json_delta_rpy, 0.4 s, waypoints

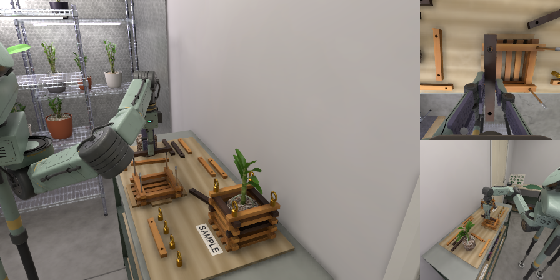R 590 58 977, 0 0 -100, 0 -100 0, 17. Base. Camera 396 -921 1454, 37 84 -41, 92 -39 2

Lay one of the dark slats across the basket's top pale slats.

{"arm": {"position": {"x": 0.1, "y": 0.4, "z": -38.8}, "rotation": {"roll": 0.0, "pitch": -0.1, "yaw": 0.0}, "grip": 0.08}, "base": {"forward": -0.1, "left": 0.0, "turn_left": 0.0}}
